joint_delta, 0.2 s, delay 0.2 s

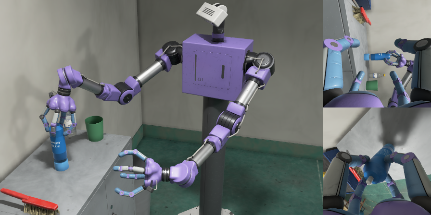R joints 55 27 69 65 -135 -76, 747 -540 210, 31 -13 -94, -35 91 -24, 62, tips 0 -41 178, 41 0 178, 0 41 178, -41 0 178. L joints 49 -13 33 -114 70 -74, 811 -155 126, 34 -94 0, 64 23 73, 129, tips 0 75 179, 74 0 178, 0 -74 178, -74 -1 178. Camera 1932 601 1089, -81 -40 -44, -44 90 -2

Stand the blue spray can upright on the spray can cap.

R495500502496505497485t500515494i478501491m501479491r520498492 L499500501500500501501t500500499i500500500m500500500r500500500
